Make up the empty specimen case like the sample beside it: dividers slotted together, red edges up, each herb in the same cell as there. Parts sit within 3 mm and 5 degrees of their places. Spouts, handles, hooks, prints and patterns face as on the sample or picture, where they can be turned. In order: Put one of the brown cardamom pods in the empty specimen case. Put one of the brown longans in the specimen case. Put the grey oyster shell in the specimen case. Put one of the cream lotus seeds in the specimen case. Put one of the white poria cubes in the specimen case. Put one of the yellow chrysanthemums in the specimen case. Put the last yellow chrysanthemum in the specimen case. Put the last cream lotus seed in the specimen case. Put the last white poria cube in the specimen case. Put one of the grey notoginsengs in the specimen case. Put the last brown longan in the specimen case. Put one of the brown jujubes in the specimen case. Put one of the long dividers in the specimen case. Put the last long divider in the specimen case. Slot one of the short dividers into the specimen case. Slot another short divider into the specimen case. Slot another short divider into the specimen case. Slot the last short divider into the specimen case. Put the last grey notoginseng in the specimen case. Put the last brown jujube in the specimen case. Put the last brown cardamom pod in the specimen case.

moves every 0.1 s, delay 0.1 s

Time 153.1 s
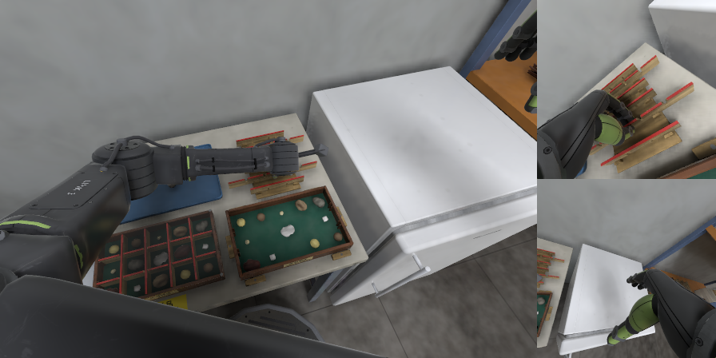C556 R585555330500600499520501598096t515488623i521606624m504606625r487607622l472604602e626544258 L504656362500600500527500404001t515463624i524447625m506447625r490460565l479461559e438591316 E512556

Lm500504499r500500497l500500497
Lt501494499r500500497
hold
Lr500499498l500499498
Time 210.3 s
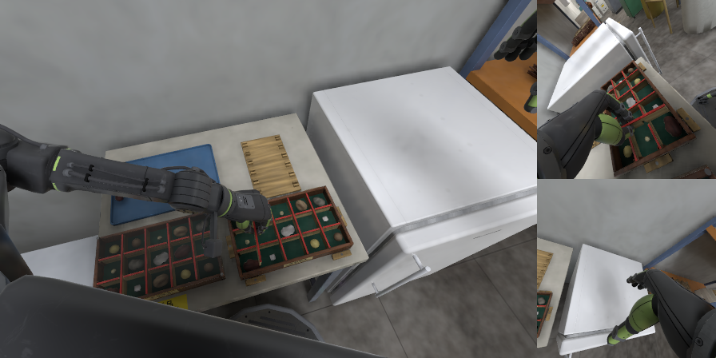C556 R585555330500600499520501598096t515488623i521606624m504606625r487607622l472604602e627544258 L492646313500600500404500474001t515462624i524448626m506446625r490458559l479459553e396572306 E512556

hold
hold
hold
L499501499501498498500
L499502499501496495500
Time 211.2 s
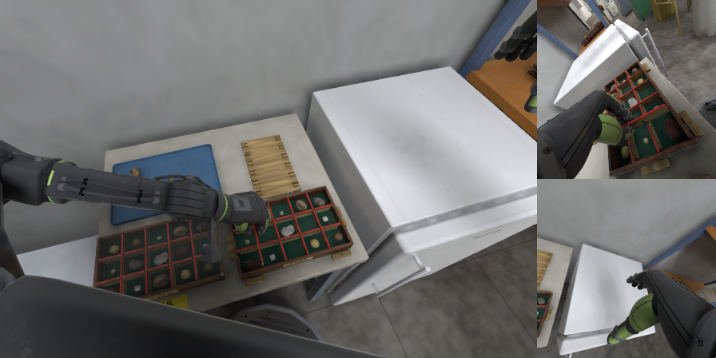C556 R585555330500600499520501598096t515488623i521606624m504606625r487607622l472604602e627544258 L492648313507600503406508467001t515462624i524448626m506446625r490458559l479459553e394575302 E512556

L500504500
L500505499
L500505499
L500504499
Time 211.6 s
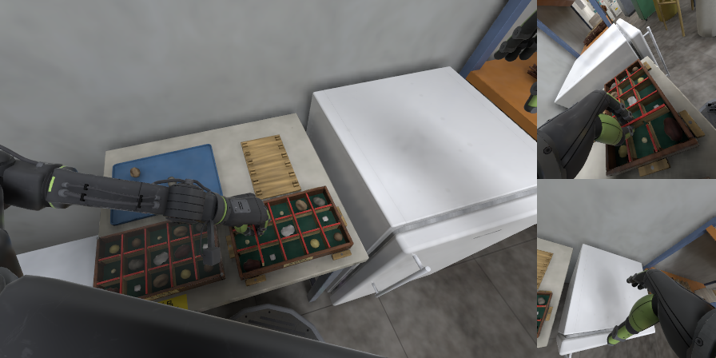C556 R585555330500600499520501598096t515488623i521606624m504606625r487607622l472604602e627544258 L492650313508600502406508466001t515462624i524448626m506446625r490458559l479459553e393577301 E512556

hold
hold
Lm500503499
hold
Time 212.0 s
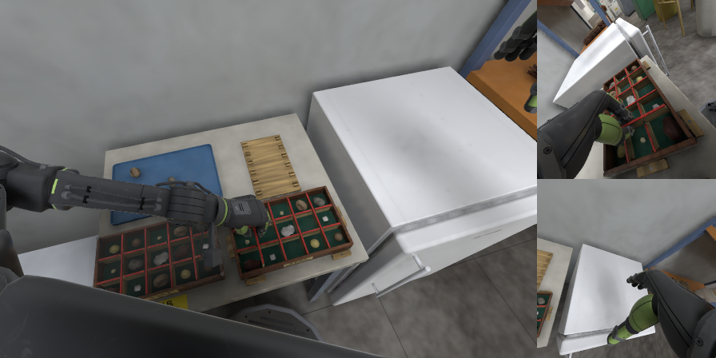C556 R585555330500600499520501598096t515488623i521606624m504606625r487607622l472604602e627544258 L492651313508600503406508466001t515462624i524448626m506446625r490458559l479459553e394578301 E512556

L499500499t501492498i499505498m499504498
L499501499t502484494i498509496m499508496
L499502499500499500500t503475489i497513494m499512494r500500499
L500503499t504473488i496514494m499512494r500499498l500500499
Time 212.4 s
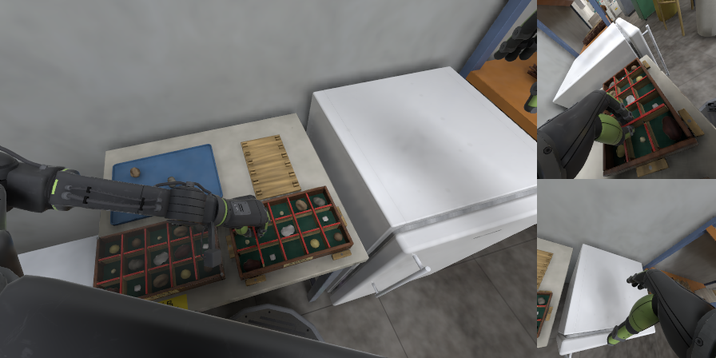C556 R585555330500600499520501598096t515488623i521606624m504606625r487607622l472604602e627544258 L492652313508600503406508466000t515462624i524448625m506447625r490458559l479459553e394578301 E512556

L500506499l500499498e503502502
L499508499r500499498e503502502
L499509500i498516493
L498509500
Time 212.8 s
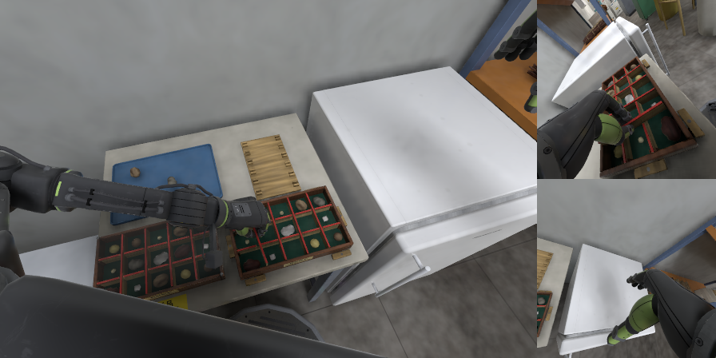C556 R585555330500600499520501598096t515488623i521606624m504606625r487607622l472604602e627544258 L493654313508600503406509466000t515460624i521447626m505447625r490457557l478458551e394578302 E512556

L498509499
L498510499i502518492r500499499
L498510500
L498510499t504474488i502515493m500512493
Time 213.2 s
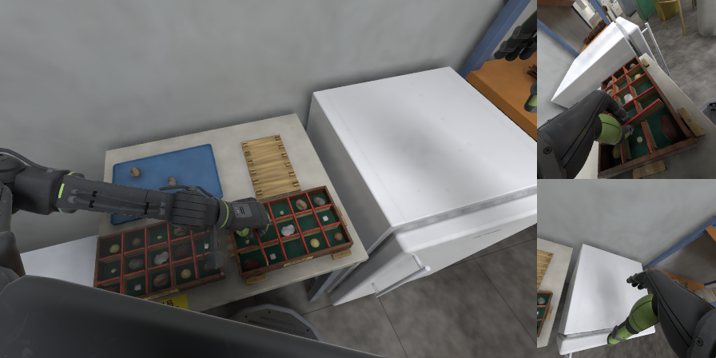C556 R585555331500600499520501598096t515488623i521606624m504606625r487607622l472604602e627544259 L493655314509600503406509466000t515460624i520448626m505447625r490457556l478458551e395580302 E512556

hold
hold
hold
Lt503472487
L497508498t503471486
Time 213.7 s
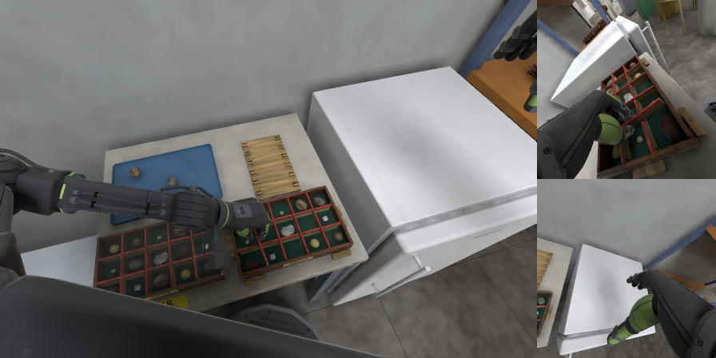C556 R585555330500600499520501598096t515488623i521606624m504606625r487607622l472604602e627544258 L493655314509600503407509466000t516461624i527449625m503448624r490457556l478458551e395580302 E512556

L497509498i493515494
L497510498
L497511498
L498512498
hold
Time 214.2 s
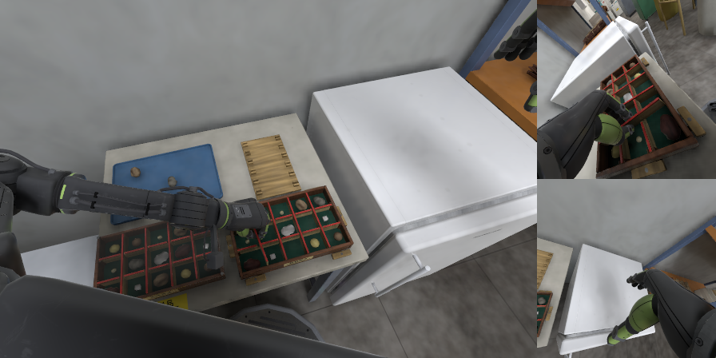C556 R585555331500600499520501598096t515488623i521606624m504606625r487607622l472604602e627544259 L493656314509600503406510466000t515460624i524448626m502448624r490457556l478458551e395580302 E512556

hold
hold
L498505499
L499501499500500500500
L500499499
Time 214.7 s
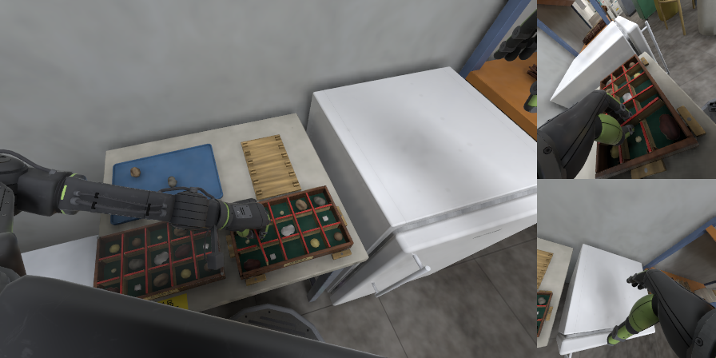C556 R585555331500600499520501598096t515488623i521606624m504606625r487607622l472604602e627544259 L493656314509600503406509466000t515460624i524448626m502448624r490457556l478458551e395580302 E512556

L500498499
L500498499500503500500
L499498498500505501500
L499498498500506501500
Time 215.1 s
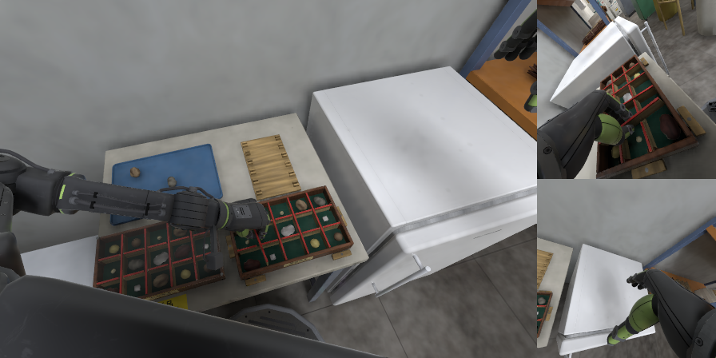C556 R585555330500600499520501598096t515488623i521606624m504606625r487607622l472604602e627544258 L493656313509600503406509468000t515461624i524447626m502448624r490457556l478458551e395580301 E512556

L499498498499506501500i495517491m503512493
L499498499499504501500
hold
hold
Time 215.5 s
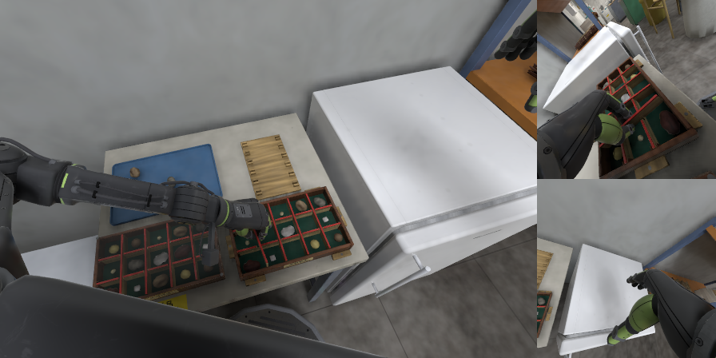C556 R585555330500600499520501598096t515488623i521606624m504606625r487607622l472604602e627544258 L493655313507600502403507475000t517460624i525447626m508448624r490457556l478458551e396576304 E512556

L499498498503500501500
L499497497505500502500i495517492m496513493
L499496497506500502500
L499495498505500501500
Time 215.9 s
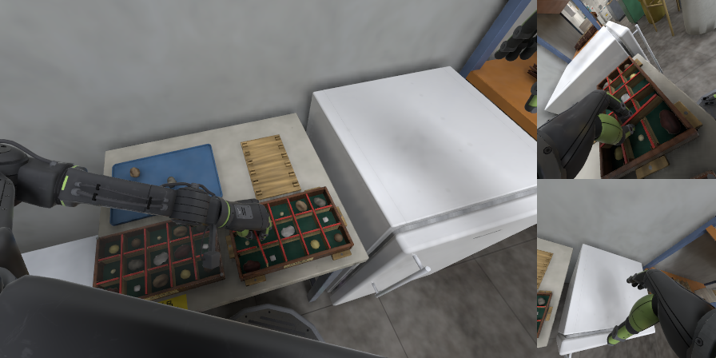C556 R585555330500600499520501598096t515488623i521606624m504606625r487607622l472604602e627544258 L493655313506600505403507475000t517460624i525447626m509448624r490457556l478458551e396578303 E512556

L499496498504500501500
L499496499i493515494m496514492
L500497499501500500500
L500498499501500500500
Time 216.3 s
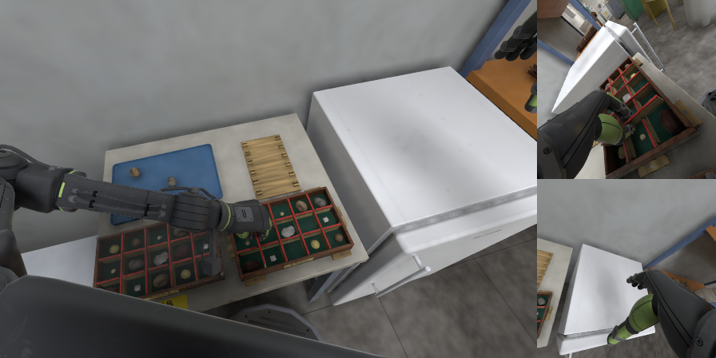C556 R585555330500600499520501598096t515488623i521606624m504606625r487607622l472604602e627544258 L493654313504599511403507476000t517460624i525447626m508448624r490457556l478458551e396579302 E512556

Lt503472486i498518492m498514492
hold
hold
L498499500i501519491m499513492
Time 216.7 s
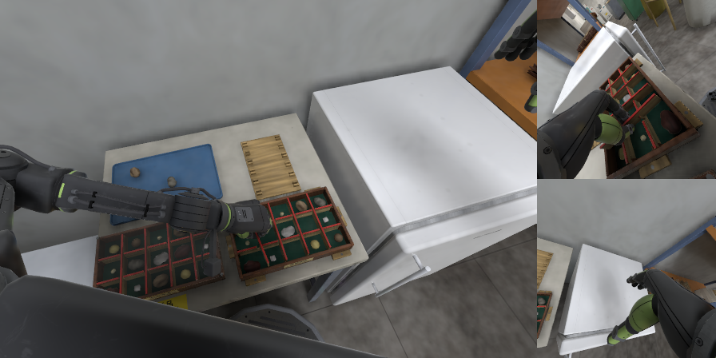C556 R585555330500600499520501598096t515488623i521606624m504606625r487607622l472604602e627544258 L493653312504599512403507476000t516460624i518447626m506448624r490457556l478458551e396579302 E512556

hold
L498500499500502500500i500518492
L499500499500505500500t501471486i496512495m497514491
L499500499501507501500
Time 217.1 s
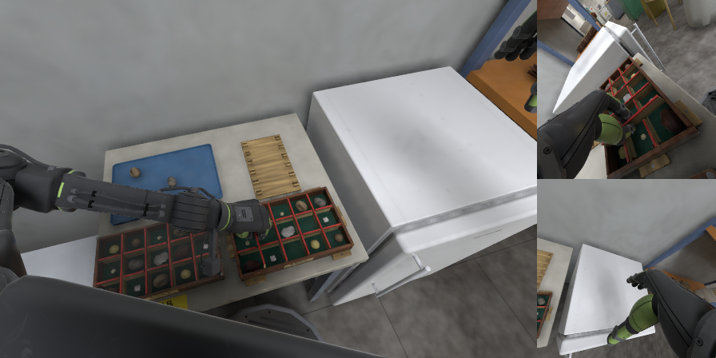C556 R585555330500600499520501598096t515488623i521606624m504606625r487607622l472604602e627544258 L492654313504599511403507477000t518461624i523448626m508448624r490457556l478458551e395578302 E512556

L499500498501507501500i499516493m497515491
L500499498500506501500t501472486i498515493
L499499499500504501500
Li497513495m498514492
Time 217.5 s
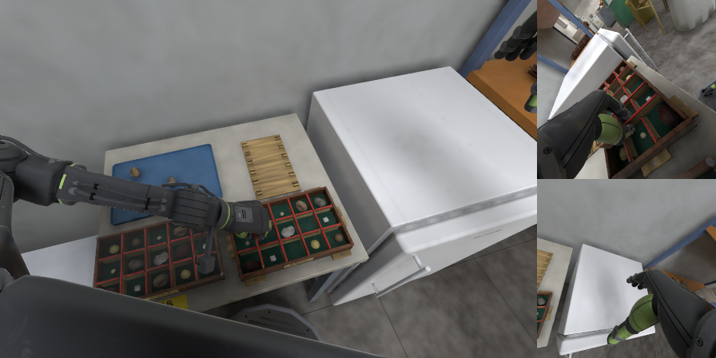C556 R585555330500600499520501598096t515488623i521606624m504606625r487607622l472604602e627544258 L492654312504599512401506487000t517461624i524447626m507449624r490457556l478458551e397576305 E512556

Li496510496m499513492
hold
Li497513495
Li497514494m501510494
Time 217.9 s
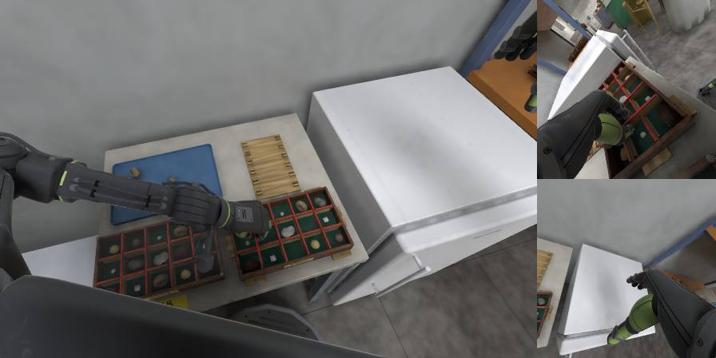C556 R585555330500600499520501598096t515488623i521606624m504606625r487607622l472604602e627544258 L492654312504599512401505488000t517460624i524446626m504449624r490457556l478458551e397575305 E512556

hold
Li496512495m502510495
L501500500
L501502500m500513492
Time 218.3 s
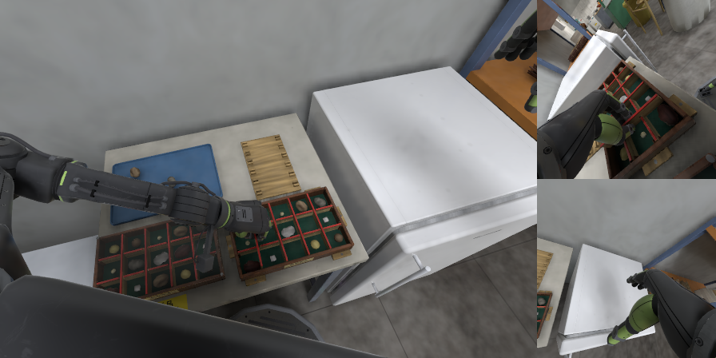C556 R585555330500600499520501598096t515488623i521606624m504606625r487607622l472604602e627544258 L492654312504599512401505488000t517460624i525447626m505448624r490457556l478458551e397575305 E512556

L500502499t500473487m498515491
L500502499
L499503499m501511494
L499503499
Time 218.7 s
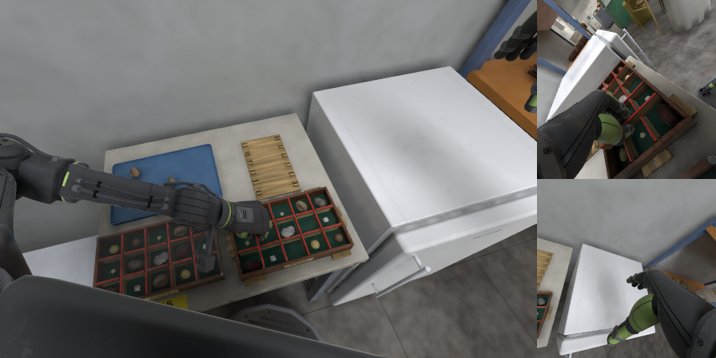C556 R585555330500600499520501598096t515488623i521606624m504606625r487607622l472604602e627544258 L492655313504599512401505488000t518460624i524446626m504449624r490457556l478458551e397576305 E512556

Lm499513493
Lt499472487m497516490
hold
Lm498514491
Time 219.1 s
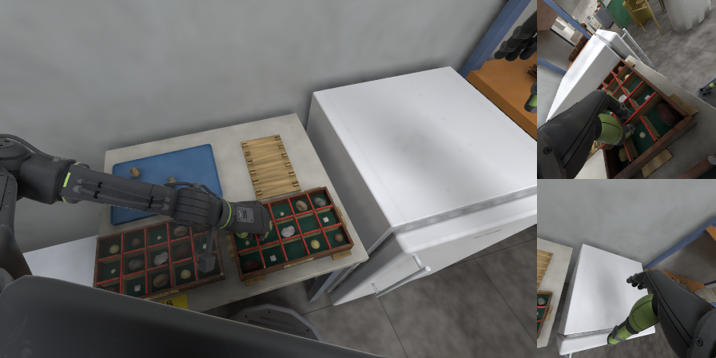C556 R585555330500600499520501598096t515488623i521606624m504606625r487607622l472604602e627544258 L492655313504599512401505488000t518460624i525446626m507449624r490457556l478458551e397576305 E512556

L499502499m499513492
L499504499
L499505499m500512493
L499506499
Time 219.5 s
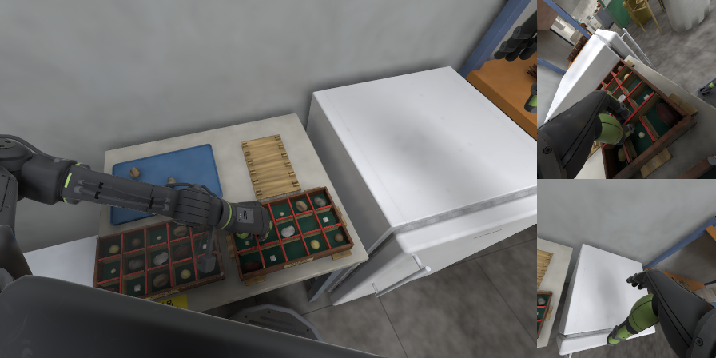C556 R585555330500600499520501598096t515488623i521606624m504606625r487607622l472604602e627544258 L492656313504599512401505488000t518460624i525446626m506449624r490457556l478458551e397577305 E512556

L499506499
L499506499m501510494
hold
hold
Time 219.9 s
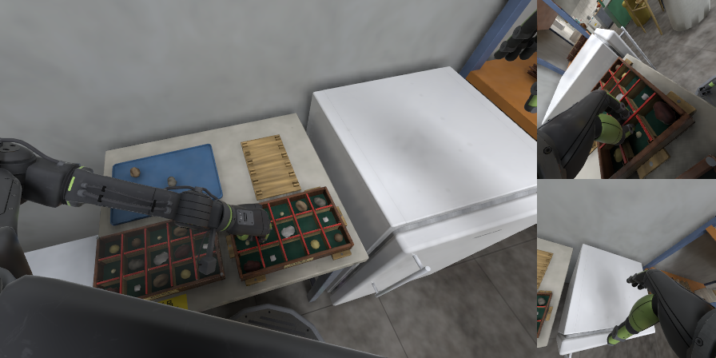C556 R585555330500600499520501598096t515488623i521606624m504606625r487607622l472604602e627544258 L493658313504599512401505488000t517460624i524446626m504449624r490457556l478458551e398578305 E512556

L499501499t499476489i497511496m501509496
L499499499t499490496i499505498m501504498
L499498499t500501500i500499500m500499500
L499496499t500503500i500498500m499498500
L499494499t500504500i500495500m499496500
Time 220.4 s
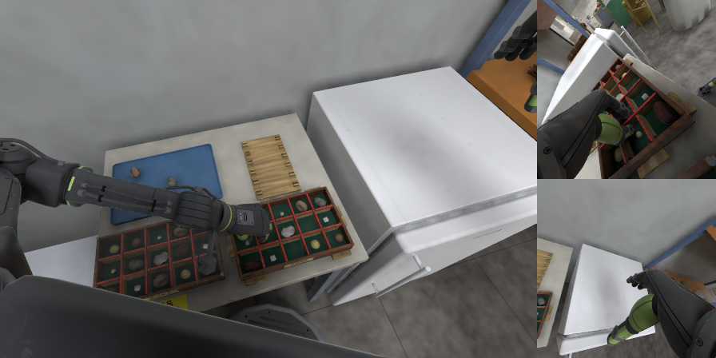C556 R585555330500600499520501598096t515488623i521606624m504606625r487607622l472604602e627544258 L492658312504599512401505488000t517461624i525445626m504447624r490457556l478458551e398578305 E512556

L499491499t499514500i500484499m500487500r500502503l500502502
L500484499t498513500i499487499m501486501r500501503l501502503e498488504
L501477500m502489501r500502506l501502506
L501475500r500500504
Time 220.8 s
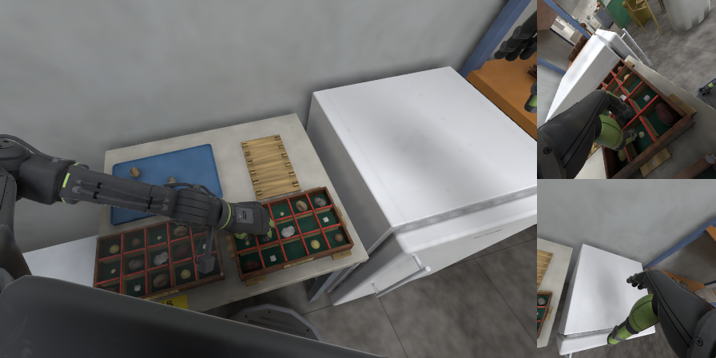C556 R585555330500600499520501598096t515488623i521606624m504606625r487607622l472604602e627544258 L492654312504599512401505488024t516473624i524432626m504436625r490458558l478460553e397575306 E512556

L500478499t499500500m502498500r500500502
L499487499r500500502l500500502
Ll500500502
L500499499i500501500r500500502
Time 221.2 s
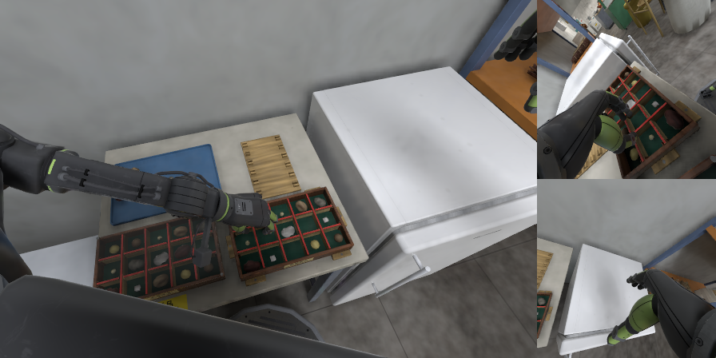C556 R585555330500600499520501598096t515488623i521606624m504606625r487607622l472604602e627544258 L492646313504599512401505488030t515476624i523430625m506431625r490459563l479461558e396570306 E512556

Lr500500502
hold
Lt500504501i500494501m500504498
Lt500515502i498482502m499517487
Lt500527501i495473501m499523470r500501500
Lt500530498i493475498m500519460r500501501
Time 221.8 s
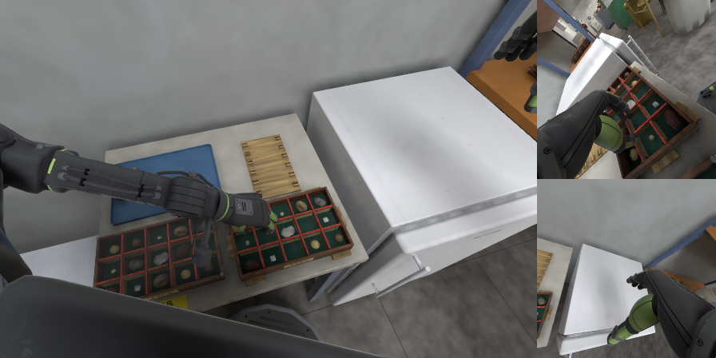C556 R585555330500600499520501598096t515488623i521606624m504606625r487607622l472604602e627544258 L492646313504599512401505488035t515481625i523423627m506438621r490459565l479461559e396570306 E512556

Lt500522497i494482496m501508466
Lm501502484
Lm500501494
Lm500500497
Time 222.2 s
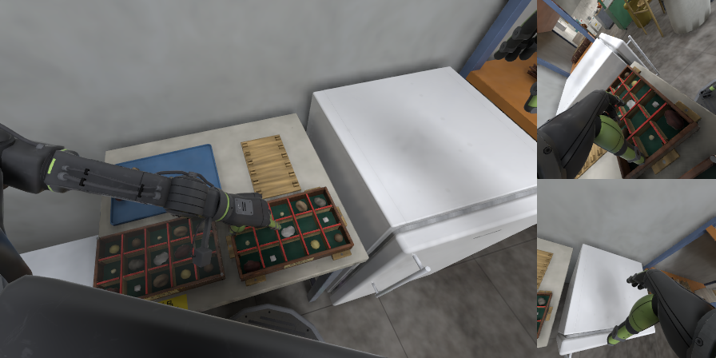C556 R585555330500600499520501598096t515488623i521606624m504606625r487607622l472604602e627544258 L492646312504599512401505488070t515511623i516396624m506457578r490460566l479461559e396570306 E512556

L498499500t500495501i499506501
L489499506501498500500t500489501i499511501
L478499514502496501500t501485501i500513501
L468499520503494502500t500487500i500513500
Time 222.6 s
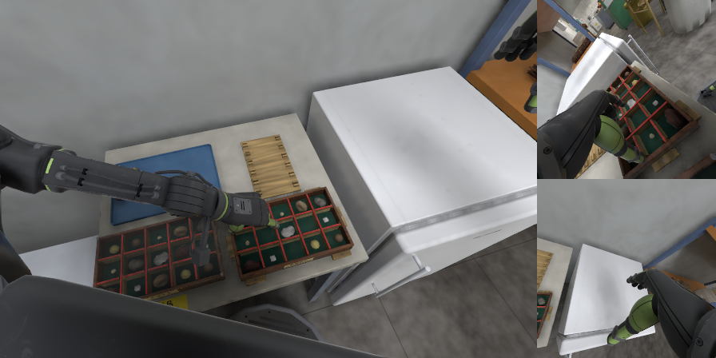C556 R585555330500600499520501598096t515488623i521606624m504606625r487607622l472604602e627544258 L491646314503599512401505487062t515506624i515402625m506457575r490460566l479461559e394569305 E512556

L462500525504492502500t500488500i500513500
L459501527505492502500t500496500i500504500
L459502527504492502500t501485499i501513499m500500498r500500498l500500499
L459502527504492503500t500496500i500504500m500500499r499500500l500500501
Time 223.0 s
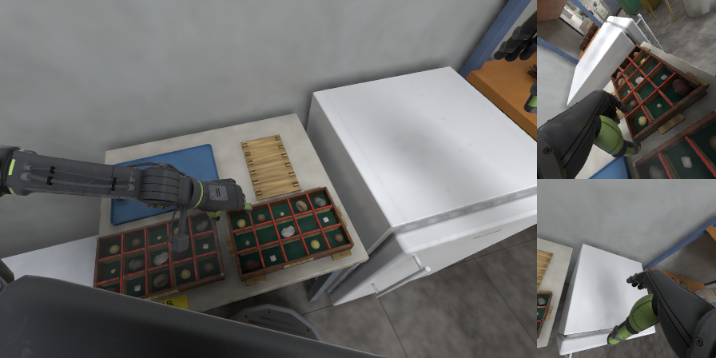C556 R585555330500600499520501598096t515488623i521606624m504606625r487607622l472604602e627544258 L475646324499598518403503477040t515491624i515416625m506456575r490460566l479461559e386564298 E512556

L459503527504492503500t500499500r500500501l500500501e487487486
L460503526504492502500t500502500m500500501r500500501
L460504526504492502500
L459505526504492503500
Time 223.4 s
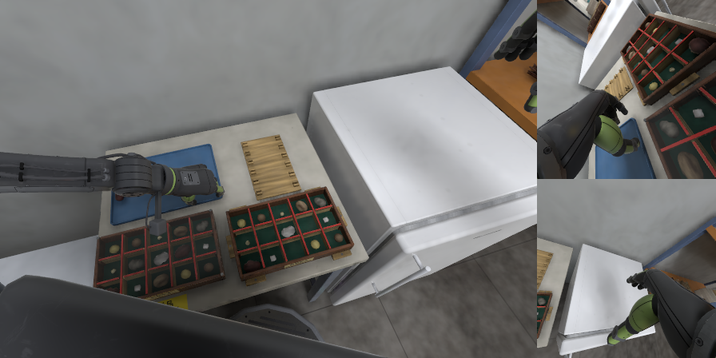C556 R585555330500600499520501598096t515488623i521606624m504606625r487607622l472604602e627544258 L458648337493597523406502466033t515487624i515421625m506457574r490460566l478461560e380559291 E512556

L459505527504492503500
L460506527504492503500
L462506525504492503500
L468505521504494502500
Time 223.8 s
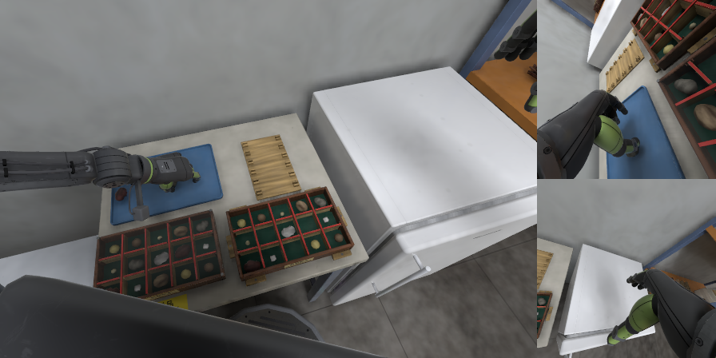C556 R585555330500600499520501598096t515488623i521606624m504606625r487607622l472604602e627544258 L440651349487595527411500455033t515486624i515421625m506456574r490460566l478461560e378558287 E512556

L477504515503496501500
L488502507
L497499502501499501500
hold
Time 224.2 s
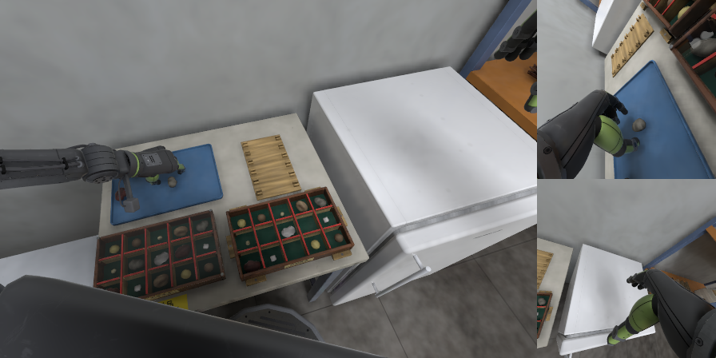C556 R585555330500600499520501598096t515488623i521606624m504606625r487607622l472604602e627544258 L429653356483594529414500449033t515486624i515421625m506456574r490460566l478461560e378558287 E512556

hold
L501505498t499495500i500505500
L501511498499501500500
L500513499t500495500i500505500
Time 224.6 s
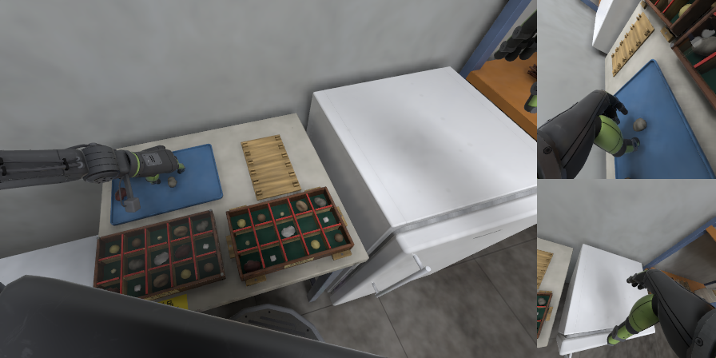C556 R585555330500600499520501598096t515488623i521606624m504606625r487607622l472604602e627544258 L429654356482594530414500449031t515485624i515422625m506456574r490460566l478461560e378559287 E512556

L500512500t500496500i500505500
L501509498t500496500i500505500
L500505498i500505500
L500501499t500496500i500505500
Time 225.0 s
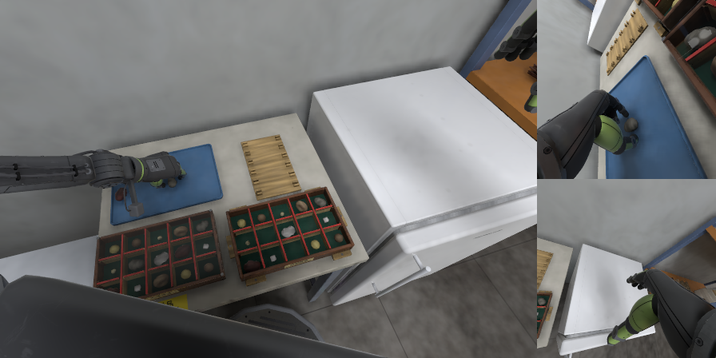C556 R585555330500600499520501598096t515488623i521606624m504606625r487607622l472604602e627544258 L430659356483594529414500449022t515479624i515428625m506457574r490460566l478461560e379562288 E512556

Lt500496500i500505500
Lt500496500i500505500
Lt500496500i500505500
Lt500496500i500505500
